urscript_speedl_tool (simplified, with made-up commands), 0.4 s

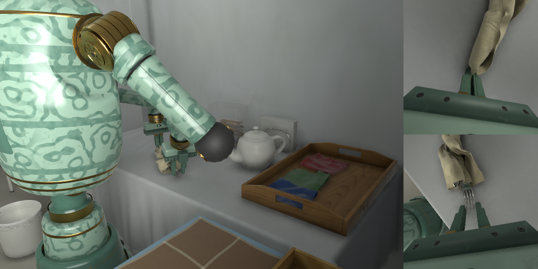R -105 469 1034, -14 94 32, 92 1 39, 23. L -200 478 1286, 3 100 -5, -92 1 -39, 4. Base. Camera 495, -1 31 95, 100 5 0

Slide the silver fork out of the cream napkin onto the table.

right: speedl(in_tool([-0.023, 0.001, -0.009, 0.00, 0.00, 0.00]), a=5)
right: rq_move(208)
left: speedl(in_tool([0.000, 0.000, 0.000, 0.00, 0.00, 0.00]), a=5)
left: rq_move(245)
set_base([0.000, 0.000, 0.000])
